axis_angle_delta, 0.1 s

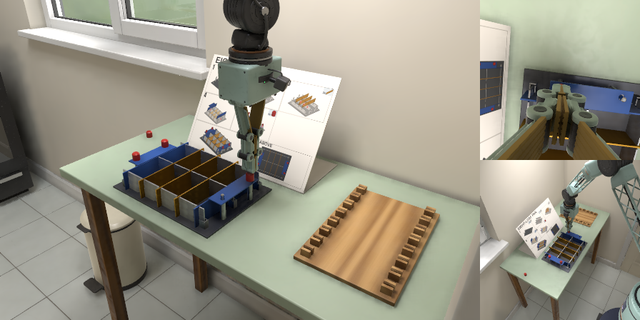R 744 -309 107, 0 0 -100, -100 0 0, 0. Base. Camera 106 -791 542, 69 55 -47, 62 -78 -1

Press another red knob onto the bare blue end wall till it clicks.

position: 0.0 0.0 -0.5; rotation: 0.67 0.57 -0.47 0.1; gripper: 0.0
base: 0.0 0.0 0.0
